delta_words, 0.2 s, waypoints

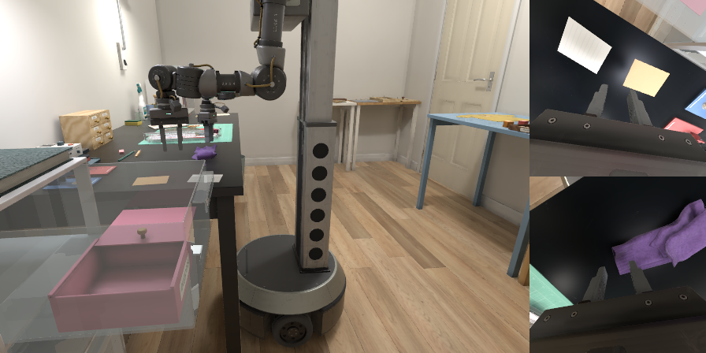R -250 268 1331, -1 100 -9, -13 -9 -99, 40. L -294 212 940, 0 100 0, -95 0 -32, 36. Base. Camera 1074, 0 32 95, 100 1 0

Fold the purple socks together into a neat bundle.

R right 2 down 24 near 7 ccw 1 L right 0 B500500500
